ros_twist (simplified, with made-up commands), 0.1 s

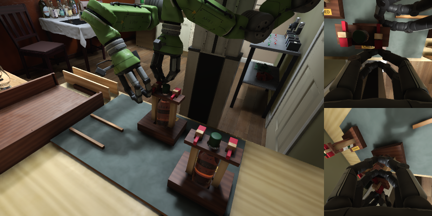R 473 -71 986, -1 57 -82, -35 -77 -53, 0, tips 18 -6 146, 18 7 146, -18 8 146, -18 -5 146. L 371 -54 1008, 17 0 -99, 0 -100 0, 0, tips 18 5 146, 18 -5 146, -18 -5 146, -18 5 146. Base. Camera 853 196 1281, -72 -37 -59, -49 87 6

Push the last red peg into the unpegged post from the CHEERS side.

right_twist: {linear: {x: 0.000, y: 0.000, z: 0.000}, angular: {x: 0.00, y: 0.00, z: 0.00}}
right_gripper: {position: 0.000}
right_thumb: {thumb_x: 0.000, thumb_y: 0.000, thumb_z: 0.000}
right_index: {index_x: 0.000, index_y: 0.000, index_z: 0.000}
right_middle: {middle_x: 0.000, middle_y: 0.000, middle_z: 0.000}
right_ring: {ring_x: 0.000, ring_y: 0.000, ring_z: 0.000}
left_twist: {linear: {x: 0.009, y: 0.002, z: -0.001}, angular: {x: 0.00, y: 0.00, z: 0.00}}
left_gripper: {position: 0.000}
left_thumb: {thumb_x: 0.000, thumb_y: 0.000, thumb_z: 0.000}
left_index: {index_x: 0.000, index_y: 0.000, index_z: 0.000}
left_middle: {middle_x: 0.000, middle_y: 0.000, middle_z: 0.000}
left_ring: {ring_x: 0.000, ring_y: 0.000, ring_z: 0.000}
cmd_vel: {linear: {x: 0.000, y: 0.000}, angular: {z: 0.00}}
